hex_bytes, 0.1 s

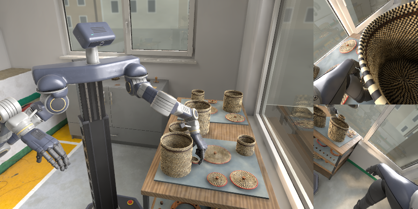R -383 490 636, 3 100 0, 97 -3 -23, 96, tips 15 -12 123, 21 106 124, 4 106 125, -13 107 122, -28 104 102. L 196 721 951, -27 95 -13, -71 -11 70, 39, tips 15 -10 124, 15 -83 125, 6 -44 69, -10 -40 61, -21 -40 55. Base. Camera 752, 0 39 92, 100 1 0

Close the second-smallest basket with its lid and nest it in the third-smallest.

8008008008008008000008008008008008008008008008008008008008008008007ED7F47C7800800800C0F800800800800800800800800800800800800800800800800800800
